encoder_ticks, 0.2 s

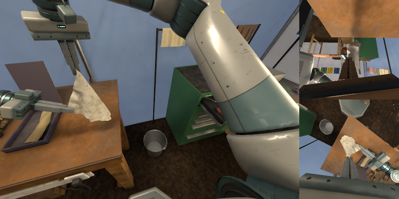R joints 118 2 -82 83 -73 89 -119, 553 155 412, 18 20 -96, -41 91 11, 2. L joints 101 72 -103 109 -29 58 -65, 516 233 257, -3 -88 -46, 99 4 -16, 2. Torso joints 712. Base. Head -15 42. Camera 136 -19 592, 71 -19 -67, -26 -97 0
3392,2072,1117,2991,1223,3062,696,2,3199,2863,875,3293,1723,2702,1304,2,712,0,0,2048,1878,2527

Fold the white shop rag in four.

3408,2062,1096,2996,1228,3066,832,0,3243,2867,874,3291,1662,2748,1347,0,712,0,0,2048,1879,2527
